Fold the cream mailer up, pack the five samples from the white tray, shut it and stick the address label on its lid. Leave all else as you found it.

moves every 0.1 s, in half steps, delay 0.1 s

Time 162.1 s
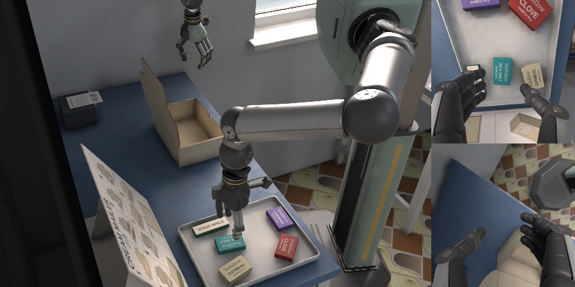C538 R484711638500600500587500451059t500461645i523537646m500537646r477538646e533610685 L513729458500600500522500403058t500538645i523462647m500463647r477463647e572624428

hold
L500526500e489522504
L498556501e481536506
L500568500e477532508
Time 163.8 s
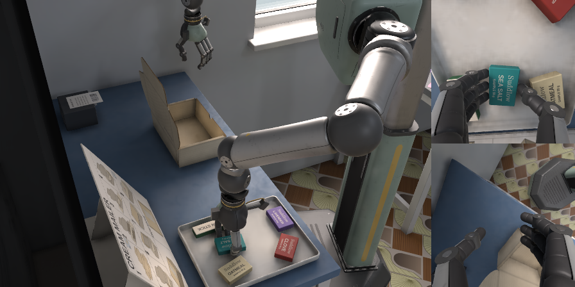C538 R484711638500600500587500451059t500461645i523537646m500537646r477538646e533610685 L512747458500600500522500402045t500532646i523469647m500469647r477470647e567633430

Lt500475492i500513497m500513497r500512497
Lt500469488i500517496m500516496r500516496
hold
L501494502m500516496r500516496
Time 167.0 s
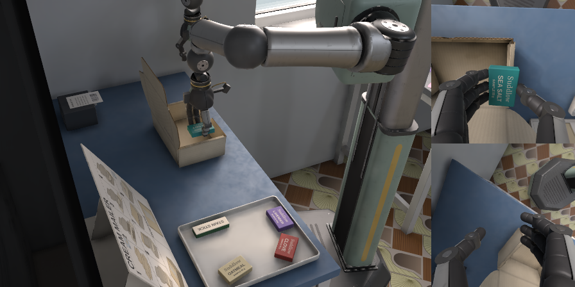C538 R484711638500600500587500451059t500461645i523537646m500537646r477538646e533610685 L489722558501600500537500407042t500530644i523470646m500470646r477470647e518623496

L448494592501496502500e495488621
L445494591501496502500e502504622
L452510583501496502500
L458522573501496502500
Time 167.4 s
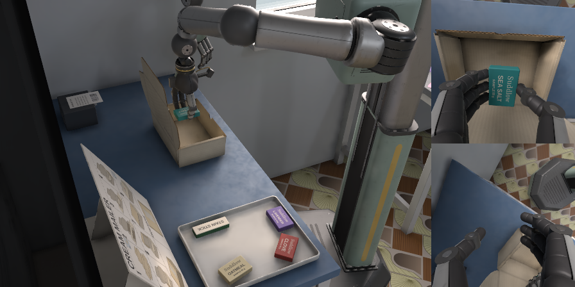C538 R484711639500600500587500451059t500461645i523537646m500537646r477538646e533610685 L477723578501600500539500408042t500530644i523470646m500470646r477470647e519623522

L476516540
L494502510
hold
hold
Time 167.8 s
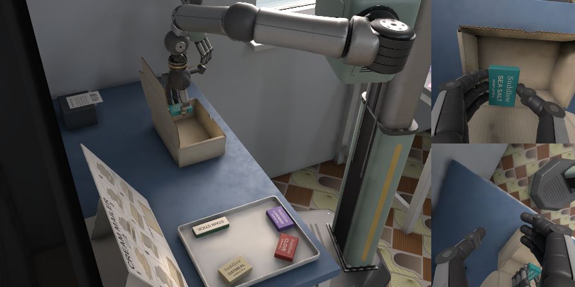C538 R484711638500600500587500451059t500461645i523537646m500537646r477538646e533610685 L474725583501600500540500409042t500530644i523470646m500470646r477470647e520626530

hold
hold
L504500498
hold
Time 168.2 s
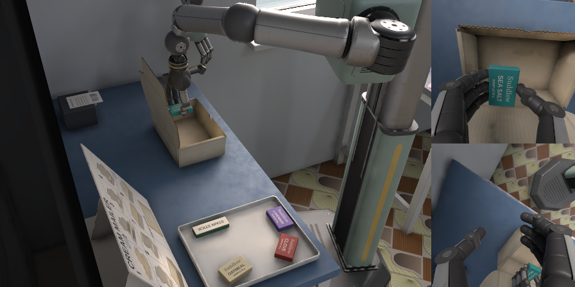C538 R484711638500600500587500451059t500461645i523537646m500537646r477538646e533610685 L474725583500600500540500409042t500530644i523470646m500470646r477470647e520626530

L504498495
hold
hold
hold
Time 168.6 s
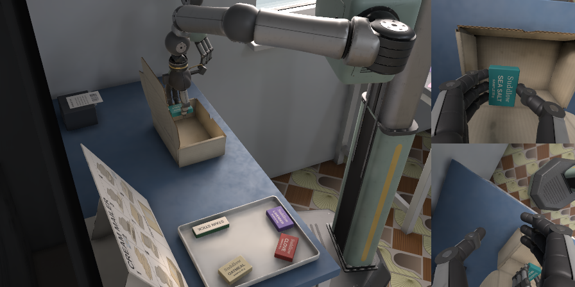C538 R484711638500600500587500451059t500461645i523537646m500537646r477538646e533610685 L474725583500600500540500409042t500530644i523470646m500470646r477470647e520626530

L510536501
L514574504500498500500
L511590503
L505584502501498502500
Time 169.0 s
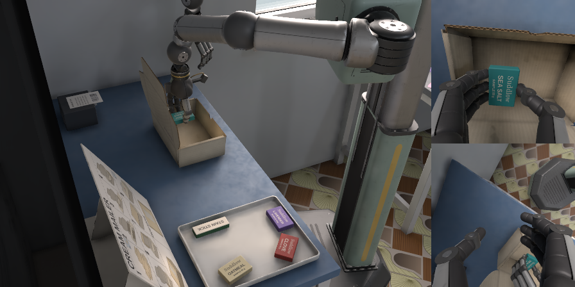C538 R484711638500600500587500451059t500461645i523537646m500537646r477538646e533610685 L476738584501600500541500409042t500530644i523470646m500470646r477470647e521635533

L504560498
L504536498t500481495i500511498m500511498r500511498
L504512498t500493498i500504499m500504499r500504499
L504502498t500501500i500499500m500499500r500499500
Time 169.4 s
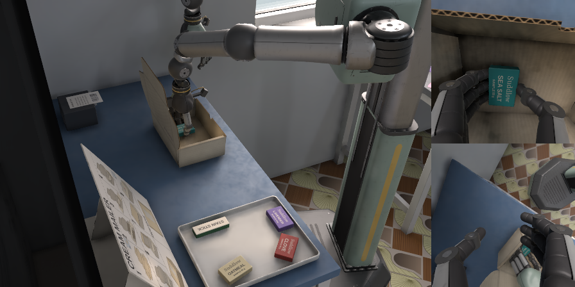C538 R484711638500600500587500451059t500461645i523537646m500537646r477538646e533610685 L476748584500600500542500409043t500530645i523470647m500470647r477470647e522642535

hold
Li500499500m500499500r500499500
Lt500500499i500499500m500499500r500499500
Lt500502500i500497500m500497500r500497500
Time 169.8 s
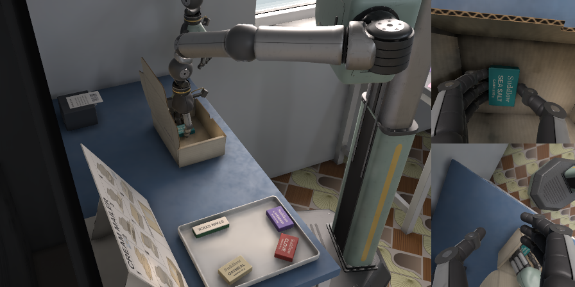C538 R484711638500600500587500451059t500461645i523537646m500537646r477538646e533610685 L476748584500600500542500409046t500532645i523468647m500468647r477468647e522642535

Lt500505500i500495500m500495500r500495500
Lt500506500i500496500m500496500r500496500
Lt500504500i500498500m500498500r500498500
hold
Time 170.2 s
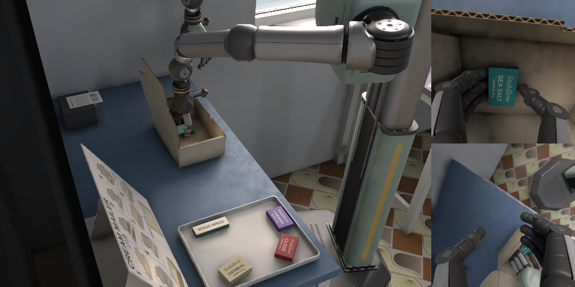C538 R484711638500600500587500451059t500461645i523537646m500537646r477538646e533610685 L476748584500600500542500409055t500537645i523464647m500464647r477464647e522642535

hold
hold
hold
L504498495
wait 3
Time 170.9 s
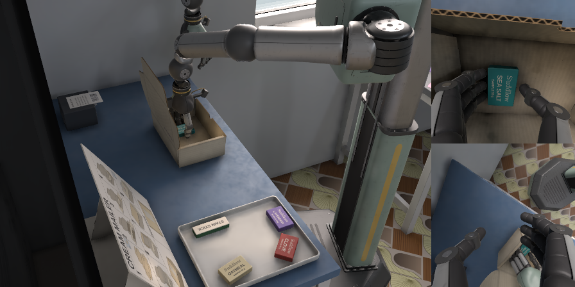C538 R484711638500600500587500451059t500461645i523537646m500537646r477538646e533610685 L476748584500600500542500409055t500537645i523464647m500464647r477464647e522642534

L504460498
L504424498
L503410496
L507414492500498500500t500502500i500498500m500498500r500498500
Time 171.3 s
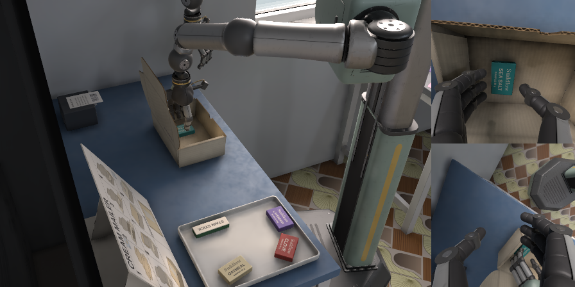C538 R484711638500600500587500451059t500461645i523537646m500537646r477538646e533610685 L476735584500600500542501409055t500537645i523464647m500464647r477464647e520634530

L517422473499492498500
L531436449499486498500
L545462423500484500500e490462407
L553484405500484500500e496462393
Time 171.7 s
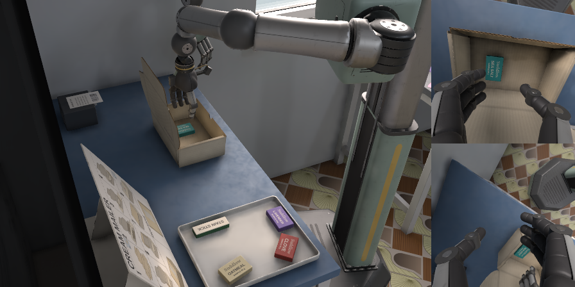C538 R484711638500600500587500451059t500461645i523537646m500537646r477538646e533610685 L481722574499600500549500413058t500539644i523462647m500463646r477463647e518624514

L561498399499484498500e503476396
L561502403501484497500e509490399
L558504402499482498500
L558504402499482498500
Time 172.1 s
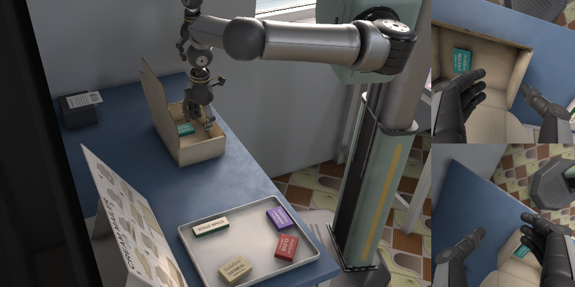C538 R484711638500600500587500451059t500461645i523537646m500537646r477538646e533610685 L494722553499600500560500420058t500539644i523462647m500463646r477463647e520620490

L558504402501484497500
L559504399501484497500
L558504402500484500500e541498412
L558502402500484500500
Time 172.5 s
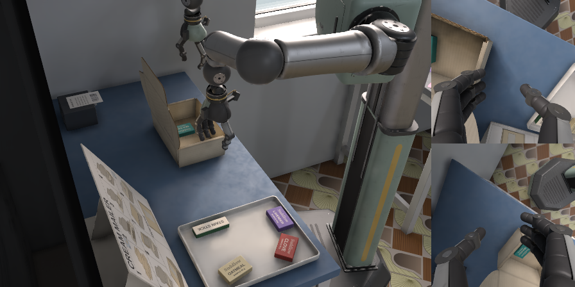C538 R484711638500600500587500451059t500461645i523537646m500537646r477538646e533610685 L506723531500600500569500428058t500539644i523462647m500463646r477463647e527621468

L557500403499484498500
L558498405499484498500
L558498402500484500500
L555496404500484500500e580500420
